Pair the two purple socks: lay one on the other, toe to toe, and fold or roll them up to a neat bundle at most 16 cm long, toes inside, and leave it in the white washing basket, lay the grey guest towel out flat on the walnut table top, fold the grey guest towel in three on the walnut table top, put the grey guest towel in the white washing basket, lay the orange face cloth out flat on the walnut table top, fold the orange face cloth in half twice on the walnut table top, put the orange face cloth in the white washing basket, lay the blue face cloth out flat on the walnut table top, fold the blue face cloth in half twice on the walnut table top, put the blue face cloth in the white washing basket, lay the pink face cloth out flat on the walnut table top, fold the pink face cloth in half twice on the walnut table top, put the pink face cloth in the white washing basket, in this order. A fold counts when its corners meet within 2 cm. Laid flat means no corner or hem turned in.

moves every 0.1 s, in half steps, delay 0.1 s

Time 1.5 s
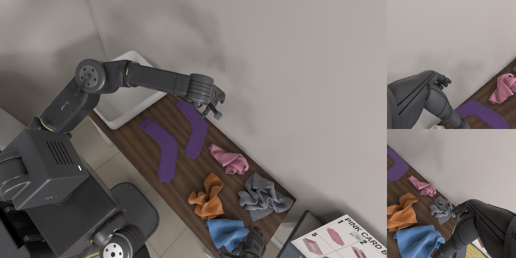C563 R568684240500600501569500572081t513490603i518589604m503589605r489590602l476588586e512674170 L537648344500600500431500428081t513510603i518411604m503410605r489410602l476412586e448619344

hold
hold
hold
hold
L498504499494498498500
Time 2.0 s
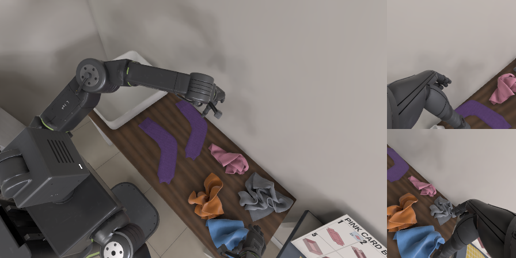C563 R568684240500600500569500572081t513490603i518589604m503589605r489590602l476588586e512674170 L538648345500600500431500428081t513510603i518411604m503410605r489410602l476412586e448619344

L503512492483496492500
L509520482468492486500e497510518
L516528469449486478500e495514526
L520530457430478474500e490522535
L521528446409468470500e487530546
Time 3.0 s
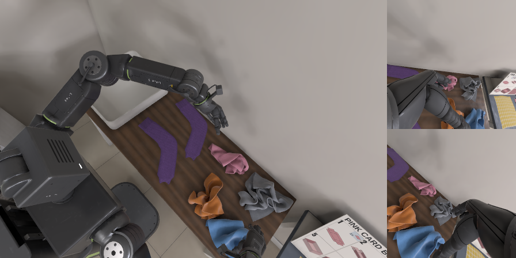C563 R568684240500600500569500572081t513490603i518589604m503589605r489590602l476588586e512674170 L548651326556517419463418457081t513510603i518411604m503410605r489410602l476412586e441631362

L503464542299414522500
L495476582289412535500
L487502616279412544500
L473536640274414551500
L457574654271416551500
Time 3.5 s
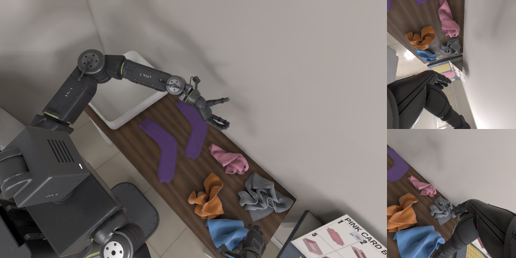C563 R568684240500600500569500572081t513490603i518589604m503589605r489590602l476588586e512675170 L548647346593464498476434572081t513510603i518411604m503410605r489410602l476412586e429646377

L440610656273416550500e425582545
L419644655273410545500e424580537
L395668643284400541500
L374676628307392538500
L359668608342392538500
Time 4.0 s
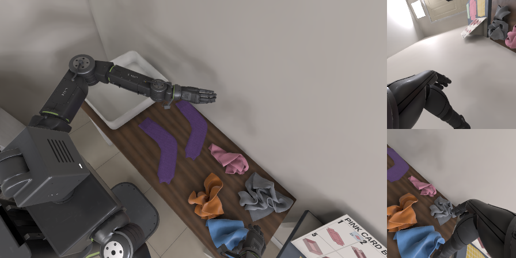C563 R568684240500600500569500572081t513490603i518589604m503589605r489590602l476588586e512675170 L530681381564557551423549540081t513510603i518411604m503410605r489410602l476412586e411664385

L354650585378400540500e428552508
L354632559404412542500e435546503
L360612534423424544500e444536500
L372590515438438541500e454528497
L394568504453452535500e462524496
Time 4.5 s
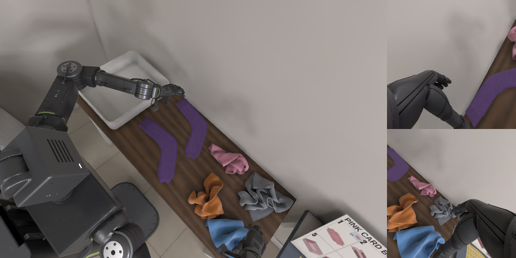C563 R568684240500600500569500572081t513490603i518589604m503589605r489590602l476588586e512675170 L497711392515598516415521452081t513510603i518411604m503410605r489410602l476412586e396673386

L417548497466464527500
L445530496478476519500
L470514497489488511500
hold
hold
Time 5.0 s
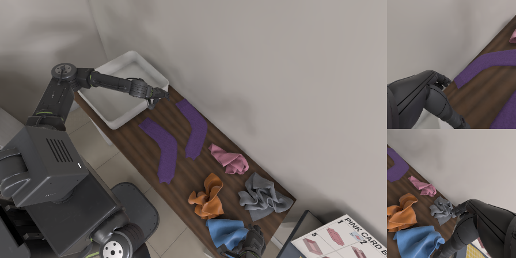C563 R568684240500600500569500572081t513490603i518589604m503589605r489590602l476588586e512674170 L485718391500600500424500436081t513510603i518411604m503410605r489410602l476412586e391675385

L498500499
hold
hold
hold
hold
L496498499
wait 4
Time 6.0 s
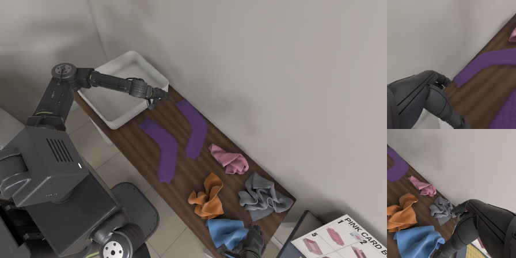C563 R568684240500600500569500572081t513490603i518589604m503589605r489590602l476588586e512674170 L485718391500600500423500436081t513510603i518411604m503410605r489410602l476412586e391675385

R497500500
R499506502502502501500
R500512503503504502500e502512501
R499520504505504506500e505522506
R501526508507506508500e504528505
R500534513508506509500e504532508
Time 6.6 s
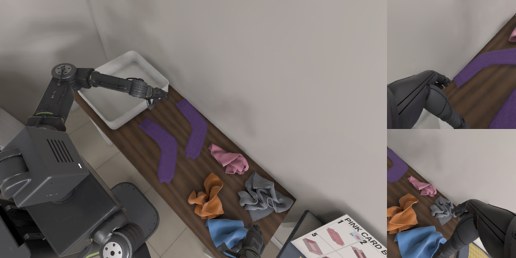C563 R568688242496600504571500570081t513490603i518589604m503589605r489590602l476588586e512677171 L485718391500600500423500436081t513510603i518411604m503410605r489410602l476412586e391676385

R501542518510506510500e506540512
R500546526513506513500e508546516
R499552534515506514500e508548519
R495556546516506515500e512550524
R492558560515504517500e517554531
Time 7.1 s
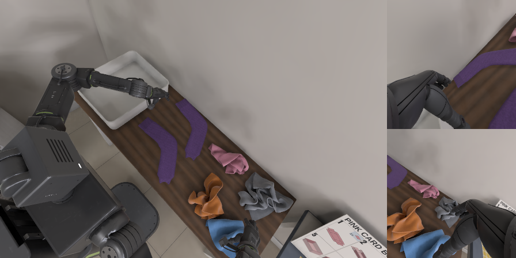C563 R568699248487598513574501567081t513490603i518589604m503589605r489590602l476588586e514687174 L485718391500600500423500436081t513510603i518411604m503410605r489410602l476412586e391675385

R487560573515502517500e522558540
R483558588515498517500e527558546
R475554602517494518500e531558554
R468546614516492515500e537554564
R459540625515488514500e541550572
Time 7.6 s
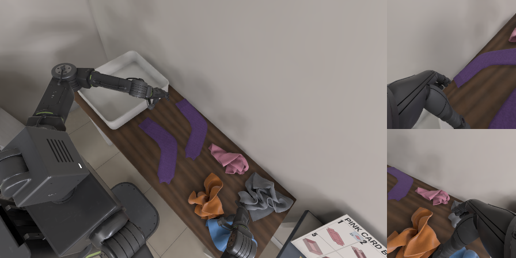C563 R564711268473594523573504569081t513490603i518589604m503590605r489590602l476588586e520699185 L485718391500600500424500436081t513510603i518411604m503410605r489410602l476412586e391676385

R452530635513486510500e545542580
R443522640511482509500e548532585
R435514640509480505500e549522591
R428506636506478502500e550510592
R424500631504476498500e550498592
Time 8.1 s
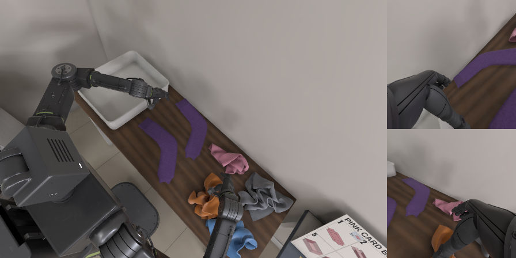C563 R550717302464590523561504579081t513490603i518589604m503590605r489590602l476588586e531705204 L485718391500600500424500436081t513510603i518411604m503410605r489410602l476412586e391676385

R422496621500476493500e552484590
R421496609499476489500e548474588
R424496595497478485500e545464583
R431498580496478482500e541456577
R439500566495480481500e536448571
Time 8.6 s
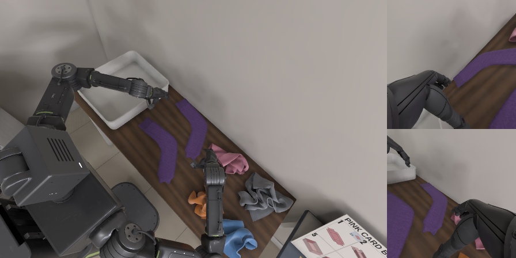C563 R535717322469594515547502588081t513490603i518589604m503590605r489590602l476588586e542699223 L485718391500600500424500436081t513510603i518411604m503410605r489410602l476412586e391675385

R447502553494482478500e532442563
R458504541493486477500e527442556
R470506530491488475500e525440547
R480508523490490477500e520440543
R488508516491492478500e516444535
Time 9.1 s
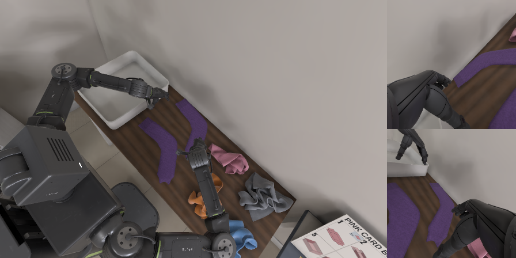C563 R527718332485599506537500593081t513490603i518589604m503590605r489590602l476588586e548686236 L485718391500600500424500436081t513510603i518411604m503410605r489410602l476412586e391675385

R495506509493494480500e512448527
R499506504493496482500e510456520
R502504501494498485500e507462518
R503502500496498489500
R504500498497498490500e503476510
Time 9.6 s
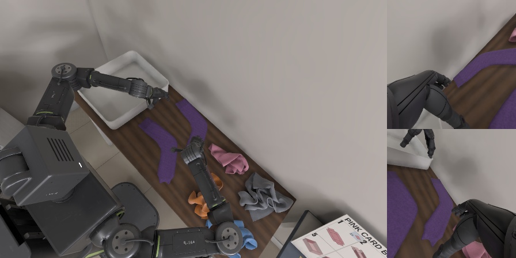C563 R527720333498600500534500594081t513490603i518589604m503590605r489590602l476588586e550677240 L485718391500600500423500436081t513510603i518411604m503410605r489410602l476412586e391675385

hold
R501500498500500497500
hold
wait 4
R498496496
hold
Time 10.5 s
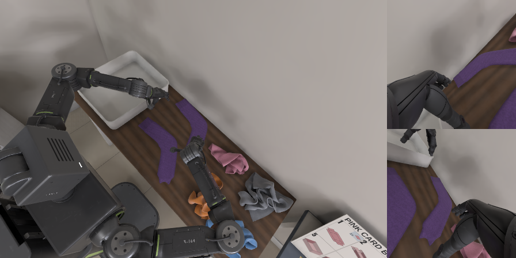C563 R528720333500600500534500594081t513490603i518589604m503590605r489590602l476588586e550675241 L485718391500600500423500436081t513510603i518411604m503410605r489410602l476412586e391676385

hold
hold
R500502500t500501500i500499500m500499500r500499500 L503500502t500499500i500501500m500501500r500501500l500501500
R500504503t500502501i500498501m500497500r500497500l500498501 L511502509t500498501i500502501m500503500r500503500l500502501
R502508507t500507502i500496501m500496500r500497500 L521508519t500493502i500504501m500504500r500503500
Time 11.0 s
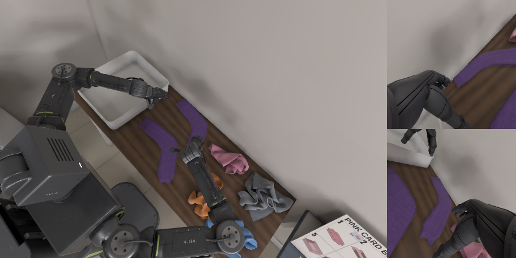C563 R528721333500600500534500594081t513491604i518588605m503588605r490588602l476586587e550675241 L486718392500600500423500436081t513509604i518412605m503412605r490412602l476414586e392676385

R503512510t500505501i500495501m500498500 L532514527t500495501i500505501m500502500r500502500
R506518512t500504501i500498501r500497500l500498501 L538520532t500496501i500502501r500504500l500503502
R506522512t500510501i500496501m500498500r500494500l500496502 L542524535t500490501i500504501m500502500r500506500l500505503
R506526512t500502500i500496500m500495500r500496500l500499501 L542528535t500498500i500504500m500505500r500504500l500501501
R506530512t500501499i500497499m500495500r500495500l500499501 L540530533t500498499i500503499m500505500r500505500l500503502
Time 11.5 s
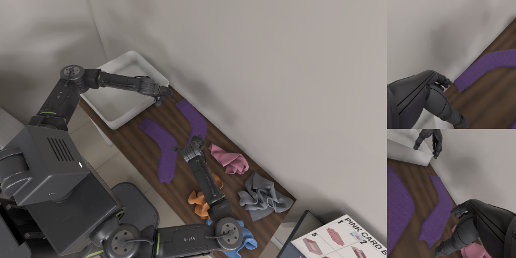C563 R529725336500600500534500594069t513500605i518580606m503583605r490582602l476584588e549677243 L495723400500600500423499436069t513500605i518420606m503417605r490418602l476417588e400678385

R507532513t500500499i500499499m500495500r500496500 L538534532t500500499i500501499m500505500l501504502
R506534515t500502499i500497499m500495500r500495500l500497501 L537536531t500498499i500503499m500505500r500505500
R506536515t500504500i500495500m500495500r500496500l500496502 L537540531t500497500i500505500m500505500r500504500l500503501
R506538515t500504500i500497500m500499500r500495500l500495502 L535540530t500495500i500503500m500501500r500505500l500505502
R506540512t500517500i500492501m500495500r500496500l501493502 L535542530t500483500i500508501m500505500r500504500
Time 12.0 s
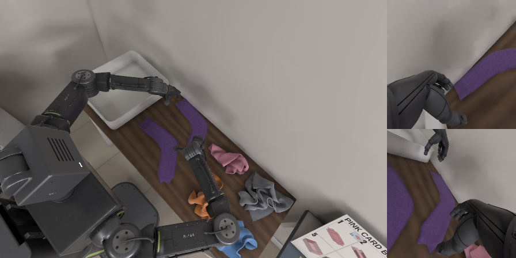C563 R531734340500600500534500594059t513504605i518575605m503577605r490574602l476578591e548681246 L504732407500600500423499436059t513495605i518425605m503423605r490426602l477424591e409682384

R506542512t500504500i500495500m500495500r500496500l501496501 L534544528t500496500i500505500m500505500r500504500l500506501e548516487
R506544512500498500500t500502500i500496500m500495500r500496500l500495501 L532550527t500499500i500505500m500505500r500504500e549516485
R507550513500496500500t500500499i500496500m500495500r500495500l500494500 L530554526t499500500i500504500m500505500r500505500l500504500
R506552515501494498500t500502500i500496500m500495500r500496500 L529558525501502498500t500498500m500505500r500504500l500503500
R506554512501494498500t500503500i500496500m500495500r500496500l500496500e491522515 L526558522t500497500i500503500m500505500r500503500
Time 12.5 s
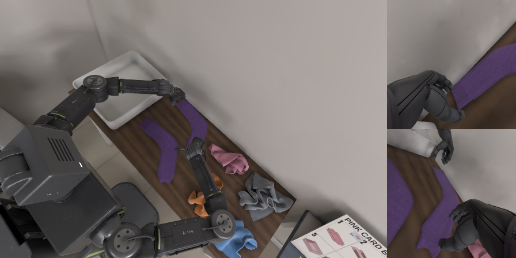C563 R533745343500600499531500595044t513512604i517567605m504568605r490568602l477569591e547687249 L511744414500600499423499436044t513489605i517433606m504432605r490432602l477431592e420686380

R504544508501494498500t500508500i500496500m500498500r500498500e493514512 L518548516t500493499i500504499m500502499r500502500
R501530506t501516497i500492499m500496499l500499500 L511534511t501483497i500509499m500504499
R500514503t500499500i500500499m500499500 L504518505t500498500i500502500m500501500
R500506500i500503500 Lt500506501i500497501
L498500499
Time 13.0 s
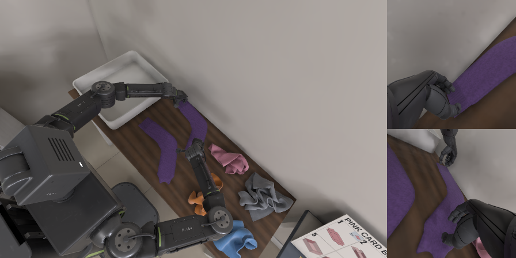C563 R534750344500600500529500596038t513515604i517565605m504566605r490566602l477567591e546689251 L513750416500600500423500436037t513484604i517436606m504434605r490434602l477432592e425689377

Li500498500
hold
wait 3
L500496497500502500500
hold
hold
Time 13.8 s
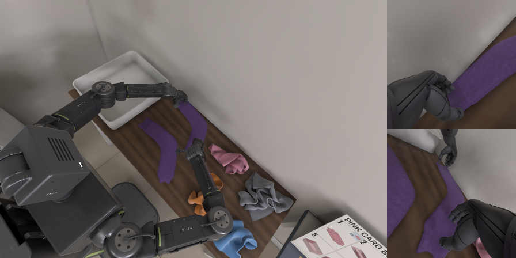C563 R534750344500600500529500596040t513513604i517566605m504566605r490566602l477567591e546689251 L514750416500600500422500437040t513487605i517435605m504434605r490434602l477432592e425689377

L497498498
hold
hold
R498502499 L498504499
R498508499 L498510499
R498518499 L498518499
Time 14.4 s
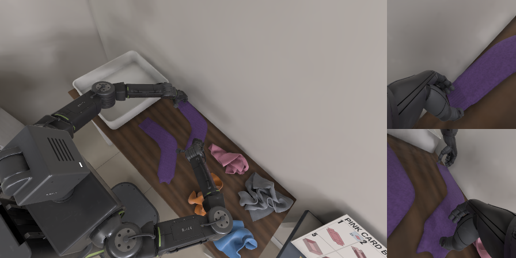C563 R534751344501600500529500596040t513513604i517566605m504566605r490566602l477567591e545689251 L513751416500600500422500437040t513487605i517435605m504434605r490434602l477432592e425690377

R497526498 L498524496
R497526498 L498522496
R498518499 L498518496
R498508499
R498506499 L498504499
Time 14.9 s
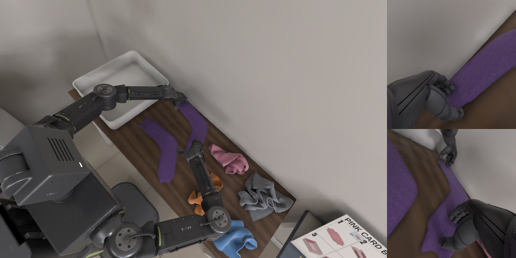C563 R533755344501600500529500596040t513513604i517566605m504566605r490566602l477567591e545691251 L513755415500600500422500437040t513487605i517434605m504434605r490434602l477432592e426692376

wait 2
Lm500500501
Rt500501500r500498500l500499500 Lt500499500m500499501r500502500l500501500
Rt500506500i500498500m500499500r500494500l500494500 Li500501500m500501501l500502500
Rt501510499i500495500m500498500 Lr500501500
Rt501512498i500494499m500497499 Li501501500
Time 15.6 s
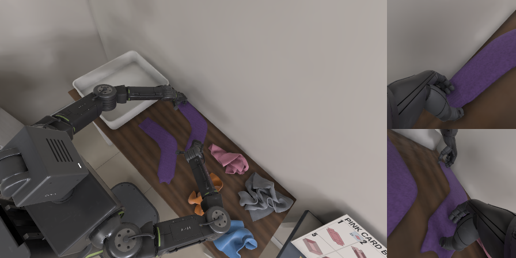C563 R533755345501600500529500596035t513516604i517564605m504565605r490562602l477563591e545691251 L514755416501600500422501437038t513486605i517435605m503435605r490435602l477433592e427692376

Rt501513497i500492499m500496499r500497500l500498500 Lt500497500i501503500m500503500r500503500
R500504497499500502500t501518495i500488498m500493499r500497500l500497500 Lt500493499i500503500m500502500r500506500l500506500
Rr500497500 Lt501479495i499510498m500506499
Rt500505499i500495499m500496500r500496500l500496500 Lt503470489i499516496m500509498r500504500l500506500
Rt500496502i500499500m500498501r500495500l500495500 Lt502479493i500513497r500504500l500504500
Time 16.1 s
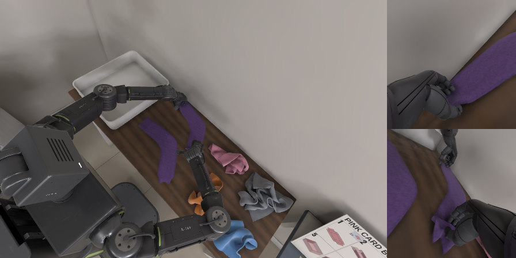C563 R534755345500600500529500596006t514536600i517553603m504557603r490557602l477558591e545691251 L514755416501600500422500437010t514466600i517446603m504442604r490441602l477439592e427692376

Rt499494503i500500501 Lt500493498i500506499m500505499r500505500l500505500
Rt499493503i500501501m500500501r500499500l500499500 Lt499503503i500502501m500502501r500505500l500505500
Rt499491503i500503502m500500501r500502500l500502500 Lt499501502i500503500m500503501r500504500l500505500
Rt500497501i500502501m500501501r500498500l500498500 Li500504500r500504500l500504500
Rt501507498i500498499m500498500 Lt500497499i500505499m500504500r500504500l500504500
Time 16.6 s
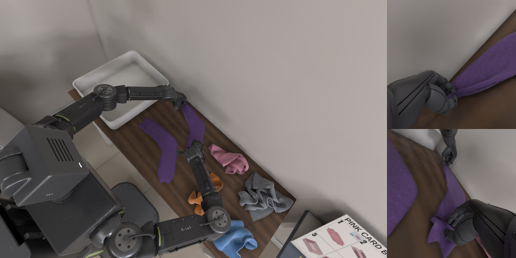C563 R534755345500600500529500596014t513528603i517553605m504556605r490555602l477556592e545691251 L513755416500600500422500437002t514463601i517450604m504447604r490448602l477446592e427692376

Rt502518494i500492498m500495499r500497500 Lt500495499i500505499
Rt503525489i500488496m500493498 Lt501493497i500507498m500504499r500503500l500502500
R497502498t503522488i499487495m500493497r500498500l500499500 L497500498t501488495i500510497m500505499l500502500
Ri499487495m500494498r500497500l500498500 Lt501489495i500509497r500502500
Rt503519489i499486495l500497500 Lt502481490i499514495m500506498l500502500
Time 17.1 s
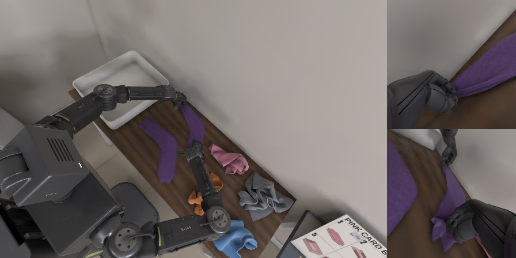C563 R533755344500600500529500596000t513540600i517551604m503550603r490550602l477552591e545691251 L513755416500600500422500437000t514462601i518450604m503451604r490453602l476451592e427692376

Rt503519489i500485494m500495499 Lt502482491r500502500
Rt503520488i500484494m500494498r500499500l500498500 Lt502479488i499516493m500506497l500502500
Ri500483494r500498500 Li499516493m501506497r500502500
Rt504520488m501494498l500498500 Lt503477487i499518493m501507498l501502499
R498502499i500483493m501494498r500498500 Lt503477486
Rt504521488i499483493m501493498 Li500519492m500507497r500501500l500501500
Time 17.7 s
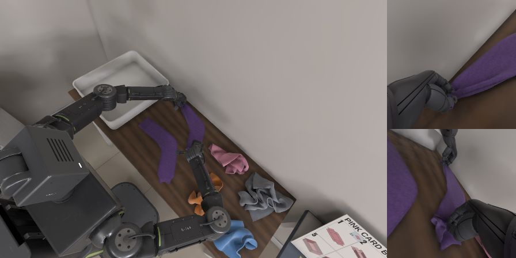C563 R533755344500600500529500596000t514542600i519550605m504549604r490547602l476548591e545691251 L513755415500600500422500437000t513461601i516450605m504453604r490455602l477454591e427692376

Ri498483493m500493497l501499500 Lt504476486m500507497l500501500
Rr500499500 Lr500502500
Rt504518489i500481492m500492497r500498500l500498500 Li493515493m501508496l500501500
Ll500501500
hold
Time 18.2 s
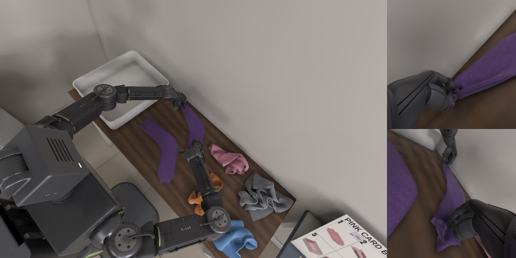C563 R534755344500600500529500596000t514545599i520549605m503546604r490545602l477546592e545691251 L513755416500600500422500437000t515458600i525454604m504453604r490457602l477455592e427692376

Rt503519488i497481492m501493497r500499500l500499500
hold
Rr500499500l500499500
Ri501481491
Rr500499500
